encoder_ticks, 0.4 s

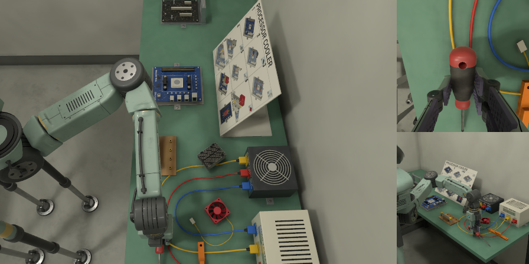R joints -36 103 88 122 -102 -84 6, 593 -187 843, 0 -3 -100, 100 -3 0, 31. Torso joints 611. Camera 668 -338 1745, 5 48 -87, 100 -4 3
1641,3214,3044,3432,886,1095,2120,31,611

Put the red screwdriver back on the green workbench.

1651,3210,3067,3430,903,1091,2114,28,612
